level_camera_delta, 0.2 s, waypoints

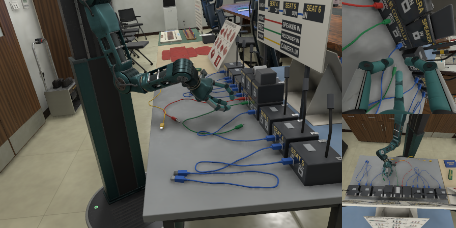R 176 417 945, 81 58 5, 36 -43 -83, 31, tips 0 -24 152, 20 12 153, -20 12 152. Base. Camera 508, -4 43 90, 99 10 0

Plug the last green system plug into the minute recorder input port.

R497511476501497498499t500500500i500500500m500500500 B500500500
